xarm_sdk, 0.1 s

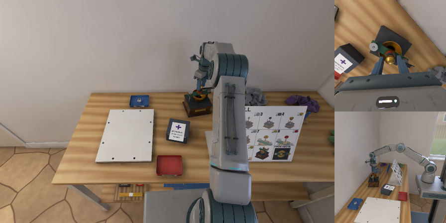R 724 -89 192, 0 1 -100, 68 -73 0, 37. Base. Head -3 49. Camera 2 146 800, 66 -3 -75, -5 -100 0
arm.set_servo_cartesian([723.6, -88.7, 191.8, -179.9, -0.4, 43.0])
arm.set_gripper_position(287)
base.move(0.0, 0.0, 0.0)
head.move(-2.9, 48.7)

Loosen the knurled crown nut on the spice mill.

arm.set_servo_cartesian([723.9, -88.6, 192.2, -179.9, -0.4, 43.4])
